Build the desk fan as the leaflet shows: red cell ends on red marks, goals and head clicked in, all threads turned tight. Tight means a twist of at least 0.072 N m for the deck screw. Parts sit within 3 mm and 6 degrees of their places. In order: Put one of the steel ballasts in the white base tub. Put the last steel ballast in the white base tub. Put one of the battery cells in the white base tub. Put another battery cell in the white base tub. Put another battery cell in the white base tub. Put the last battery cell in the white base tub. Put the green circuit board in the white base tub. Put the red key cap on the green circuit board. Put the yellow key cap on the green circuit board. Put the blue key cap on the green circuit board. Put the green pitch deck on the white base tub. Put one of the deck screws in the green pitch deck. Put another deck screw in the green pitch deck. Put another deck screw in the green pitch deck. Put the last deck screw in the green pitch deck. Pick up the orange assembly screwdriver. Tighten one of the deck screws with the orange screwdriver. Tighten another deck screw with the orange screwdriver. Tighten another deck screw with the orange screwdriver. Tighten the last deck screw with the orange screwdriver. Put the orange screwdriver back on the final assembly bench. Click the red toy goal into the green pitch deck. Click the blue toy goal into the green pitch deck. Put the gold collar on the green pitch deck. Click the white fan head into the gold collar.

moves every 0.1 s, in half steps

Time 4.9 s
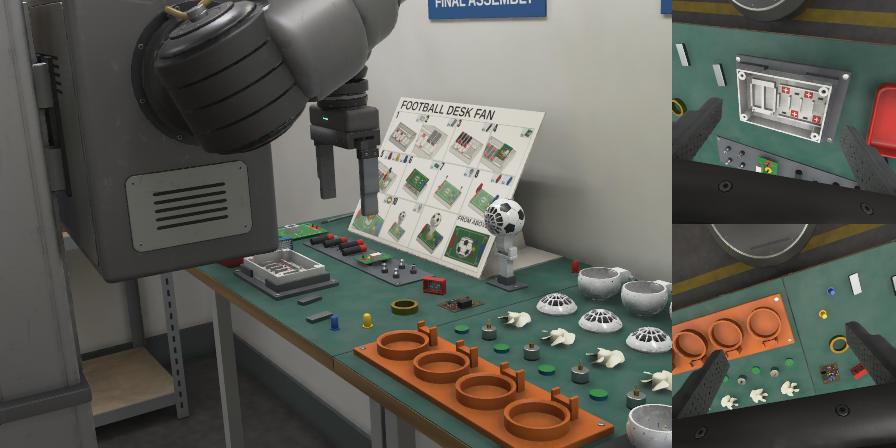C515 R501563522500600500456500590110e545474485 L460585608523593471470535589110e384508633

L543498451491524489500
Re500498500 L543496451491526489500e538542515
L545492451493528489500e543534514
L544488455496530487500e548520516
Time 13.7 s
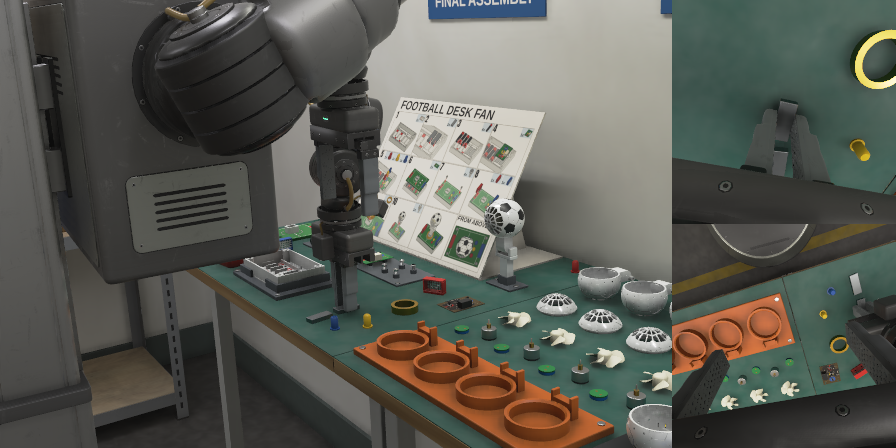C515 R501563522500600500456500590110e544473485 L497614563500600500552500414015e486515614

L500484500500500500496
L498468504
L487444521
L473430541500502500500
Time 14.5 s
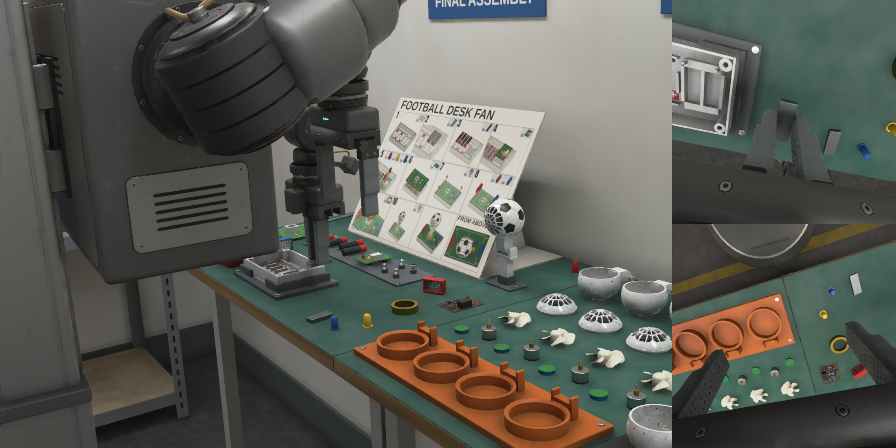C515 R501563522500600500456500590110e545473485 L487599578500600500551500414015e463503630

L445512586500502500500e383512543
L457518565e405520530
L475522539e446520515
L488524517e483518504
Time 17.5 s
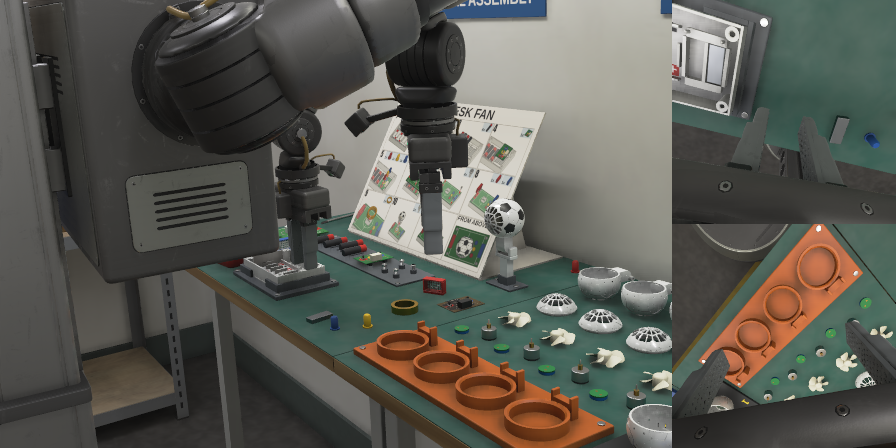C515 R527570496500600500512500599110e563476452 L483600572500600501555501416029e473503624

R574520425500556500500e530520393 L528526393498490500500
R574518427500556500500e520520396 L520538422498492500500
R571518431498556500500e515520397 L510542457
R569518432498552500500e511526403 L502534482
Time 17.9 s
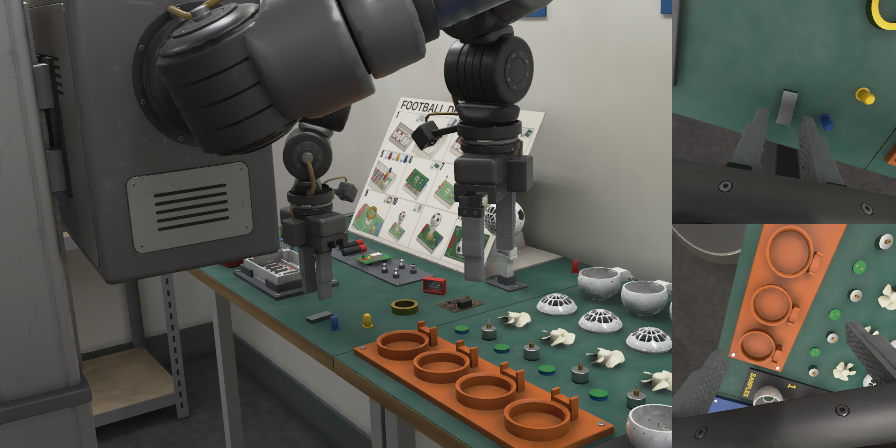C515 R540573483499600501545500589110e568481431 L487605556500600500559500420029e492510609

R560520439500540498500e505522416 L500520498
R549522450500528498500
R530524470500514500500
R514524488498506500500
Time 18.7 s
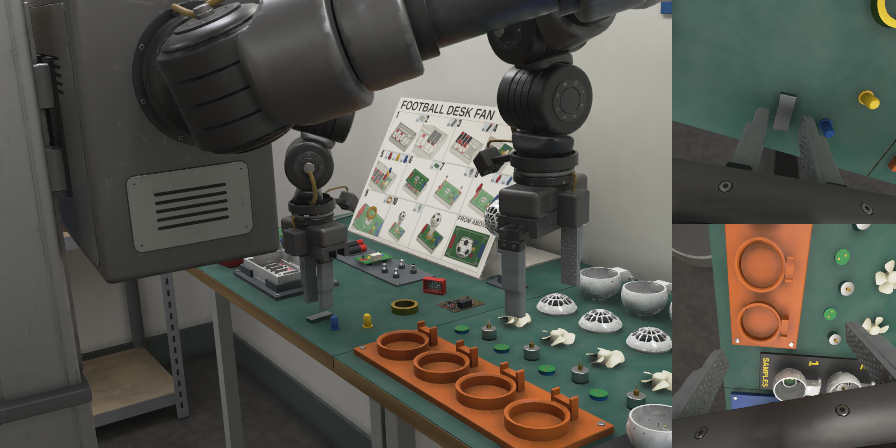C515 R552580470500600500567500574110e569487417 L487609555500600500559500420029e492513609

hold
L500512500
L500522500500498500500
L498524500
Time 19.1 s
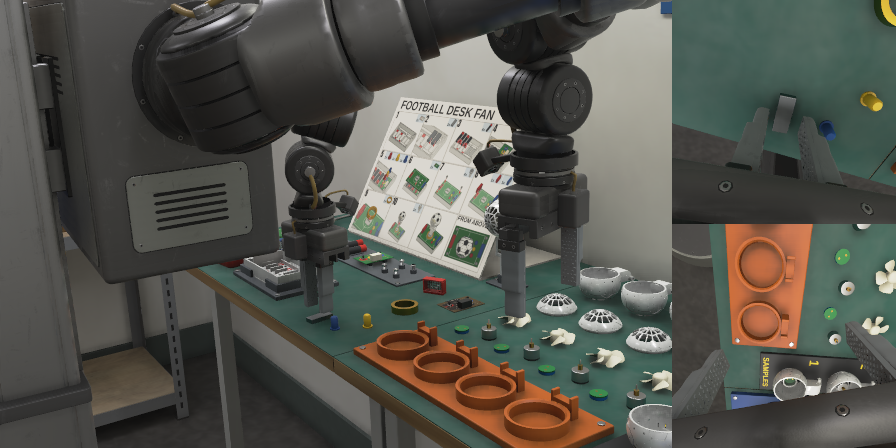C515 R552580470500600500567500574110e569487417 L487611555500600500560500420029e492515609

L500518500
L500512500
L500506500500500498483
hold
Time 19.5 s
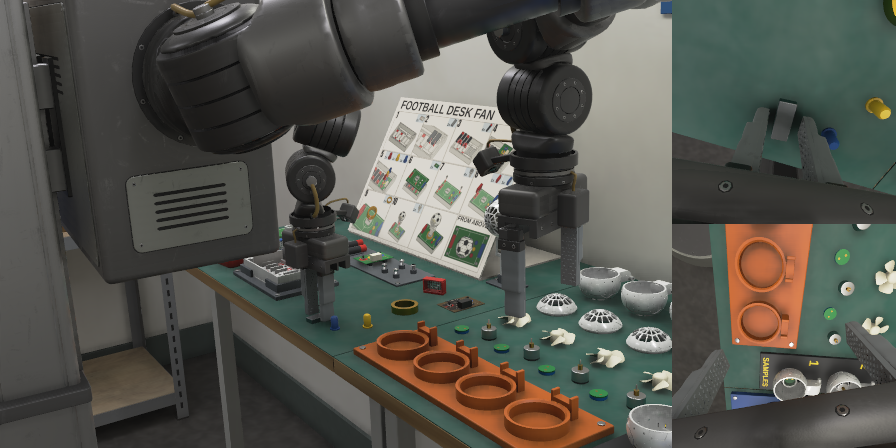C515 R552580470500600500567500574110e569487417 L487614555500600500560500420029e491518609

hold
hold
L500498500
L500486500
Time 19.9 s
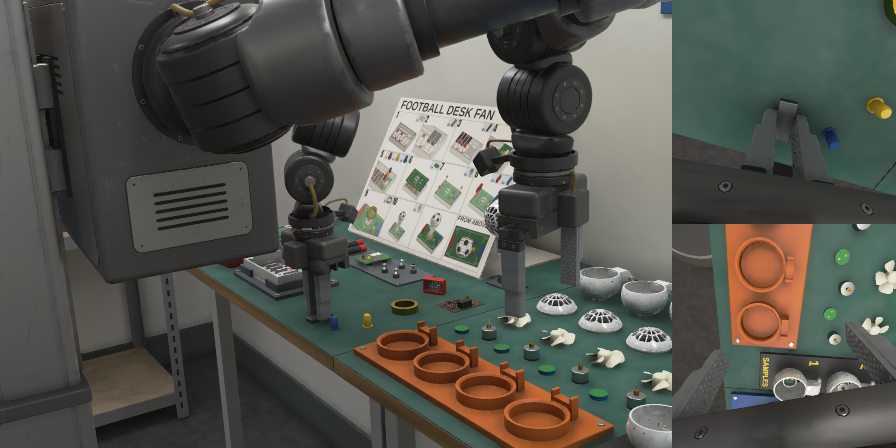C515 R552580470500600500567500574110e569487417 L487614555500600500560500420015e491518609

L499470504500500500496
L494446517502502500500
L487432539500504502500
L479436572500508502500e423432565
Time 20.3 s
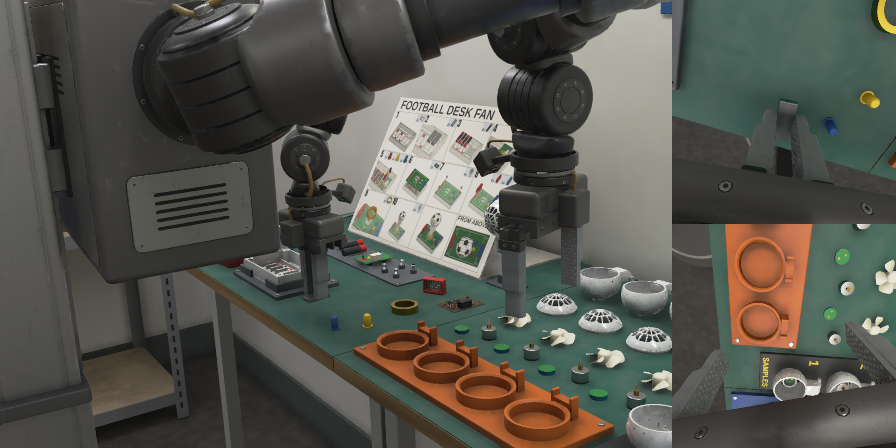C515 R553580470500600500567500574110e569487417 L486604558500600500559500419015e488508612

L469452599500508500500e384448590
L463474616500510500500e359470593
L462490620500510500500
L465502614500508500500
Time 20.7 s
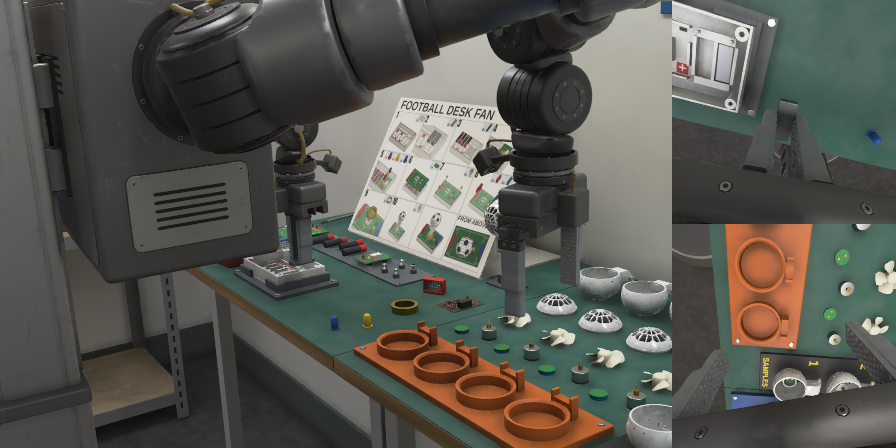C515 R552580471500600500567500574110e569487417 L480598580500600500554500416015e462501631

L466510605502508500500
L472516589502506500500
L481524568502504500500
L489526539
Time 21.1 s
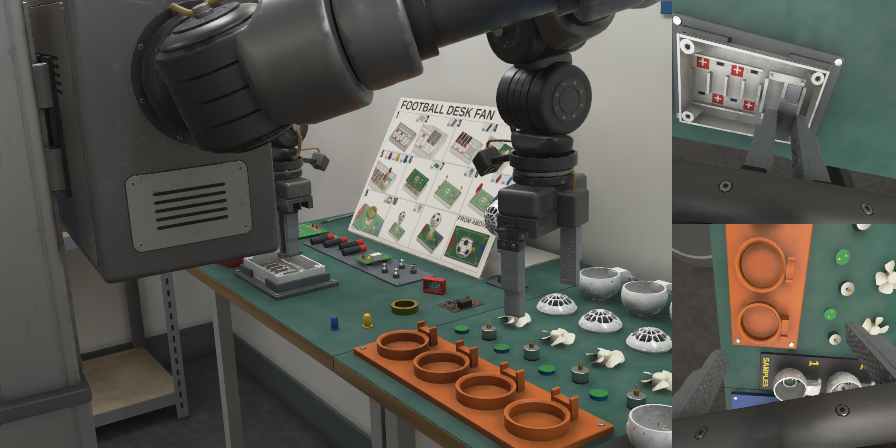C515 R552580470500600500567500574110e569487417 L474601598500600500550500414015e438505638

L496524516500502500500
L500514502
L500506498
hold
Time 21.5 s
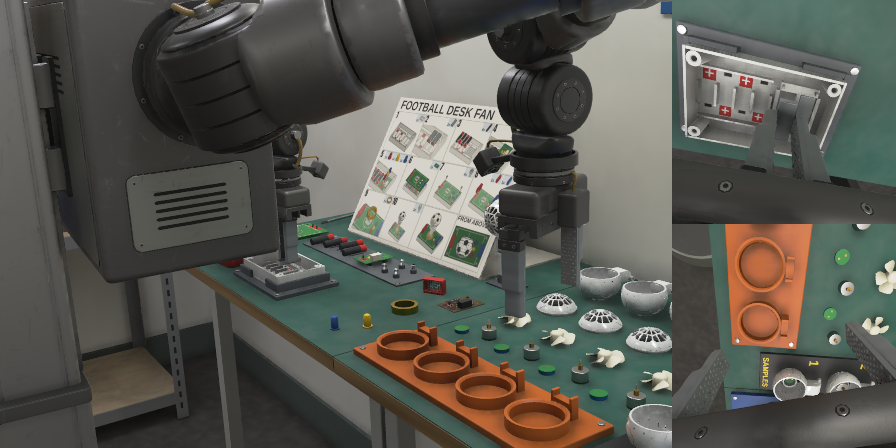C515 R552580470500600500567500574110e569487417 L473604600500600500549500413015e436508639

hold
L500510500
L500518500
L500522500
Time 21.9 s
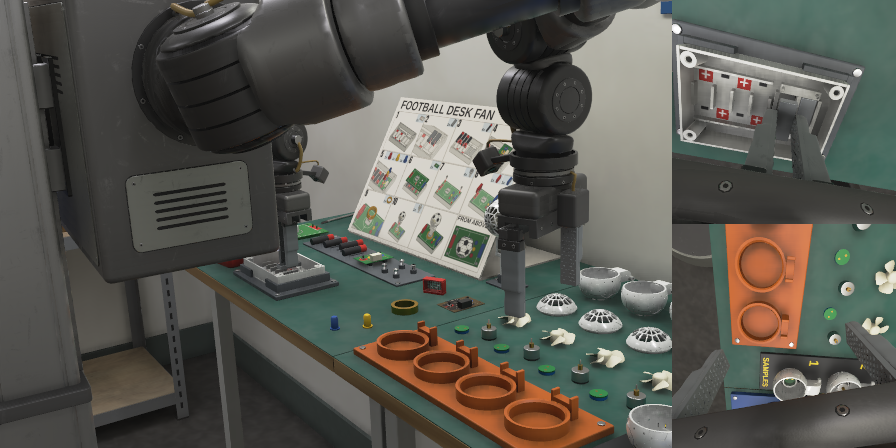C515 R552580470500600500567500574110e569487417 L474607600500600500550500413015e437509639

L500518500
L500516500
L500514498
hold
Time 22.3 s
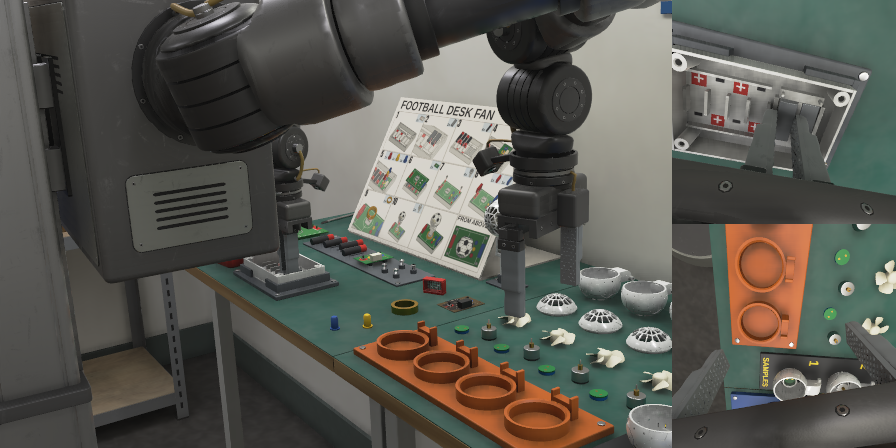C515 R552580470500600500567500574110e569487417 L473610600500600500550500413015e437511639

L500502500
hold
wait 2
L500500500500500500510
L500500500500500500506
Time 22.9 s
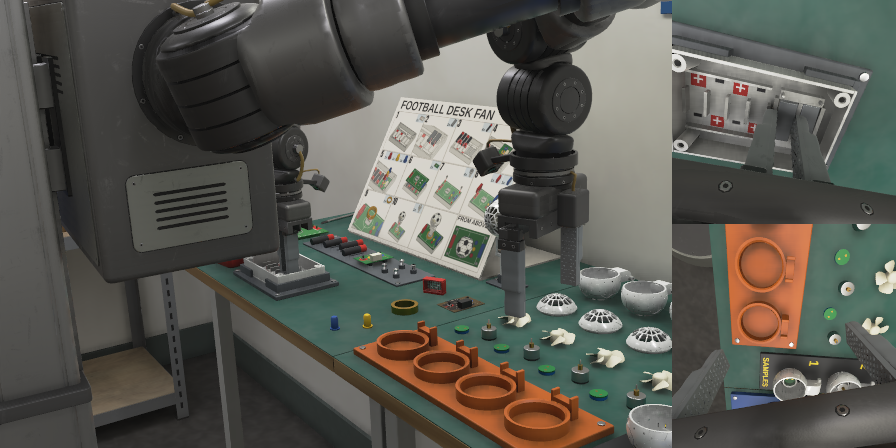C515 R552580470500600500567500574110e569487417 L474610600500600500549500413015e437511639

hold
hold
L500492500e506490499
L500480500
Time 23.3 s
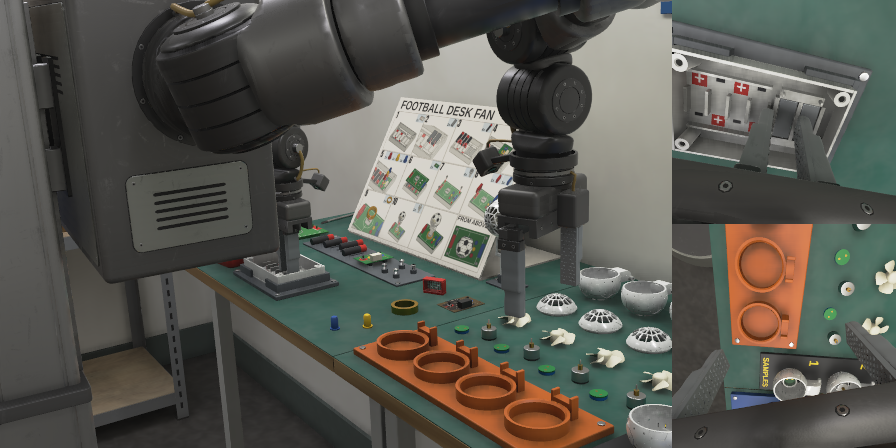C515 R552580470500600500567500574110e569487417 L474609600500600500550500413021e438511639

L505466505500496500500
L516454516500486500500
L528456530500466500540
L541468544500444500500
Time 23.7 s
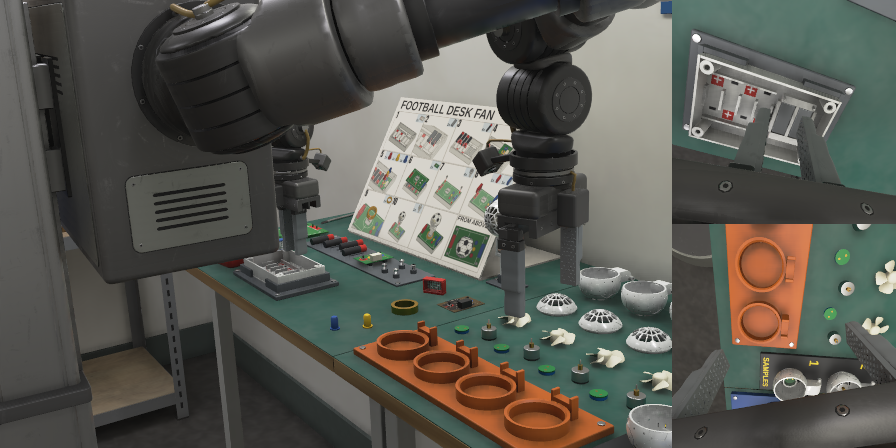C515 R552580470500600500567500574110e569487417 L477601604500600500562500422034e436506639

L546482550500428500500
L550490553500422500500e515488496
L550494553500422500500
L548498553502424500500
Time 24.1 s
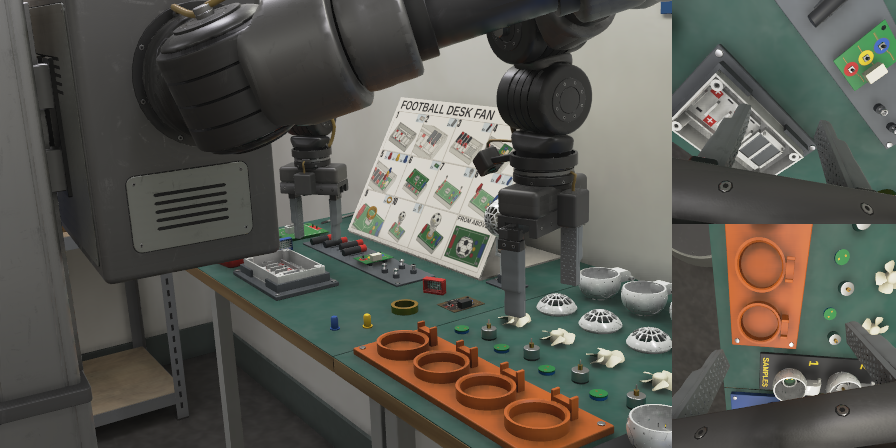C515 R552580470500600500567500574110e569487417 L487599615500600500594500465061e438503638

L548500553502422500500
L548502553500422500500
L548506551500424498500
L546510548500426500500e531506494
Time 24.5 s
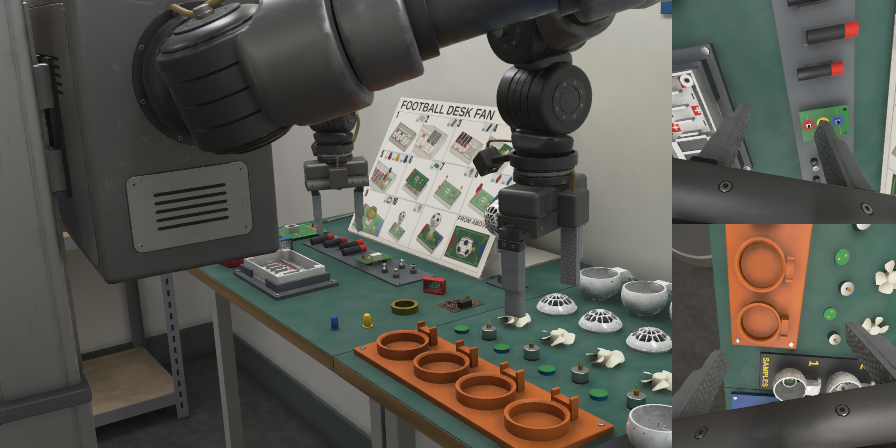C515 R552580470500600500567500574110e569487417 L497600625500600500598500518061e443505638

L540514546502434500500e533508492
L537520539502448500500e533510492
L525528527502468500500
L514528516500484498500
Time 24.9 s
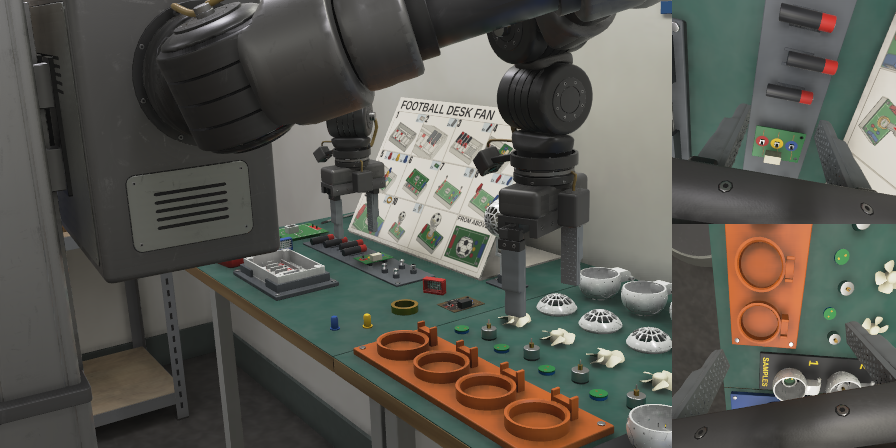C515 R553580470500600500567500574110e569487417 L503603632499600500588500547061e449507636

L503522506
L500510500
L500502498
hold
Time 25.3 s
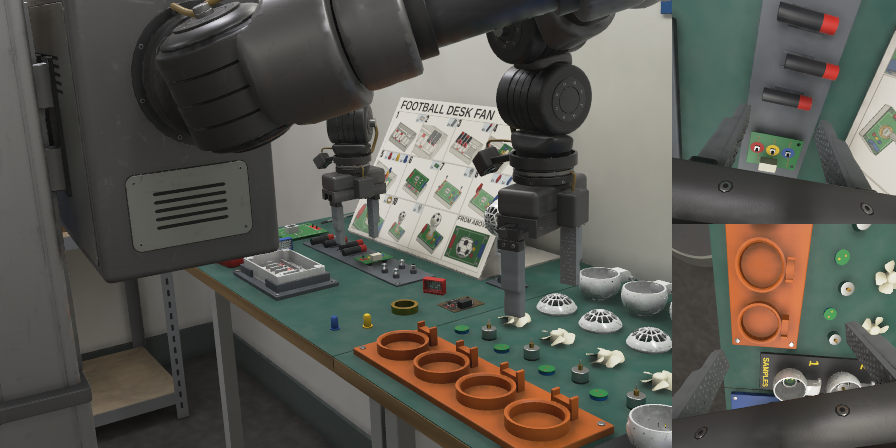C515 R552580470500600500567500574110e569487417 L504606632500600500587500550061e450509636

hold
L500510500
L500522502
L498526502
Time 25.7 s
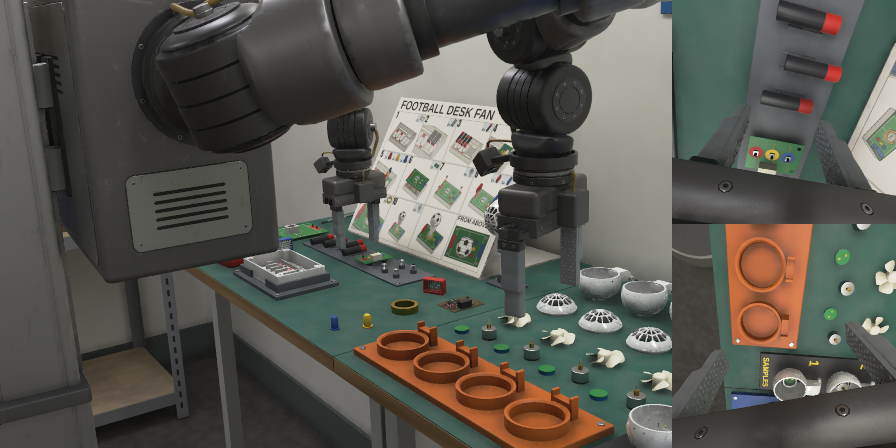C515 R552580470500600500567500574110e569487417 L504609632500600500587500550061e450510636

L500520500
L500512498
L500504500500500500481
L500500500
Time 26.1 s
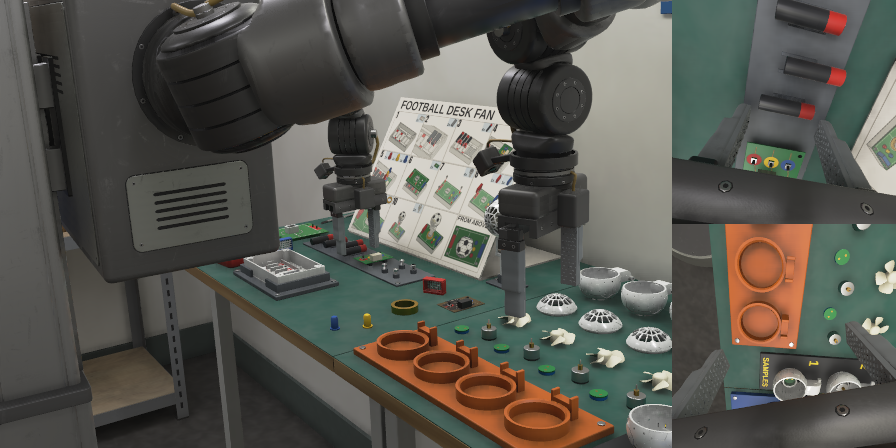C515 R552580470500600500567500574110e569487417 L504611632500600500587500549061e451512636

hold
hold
L500498500
L500484500500500500492
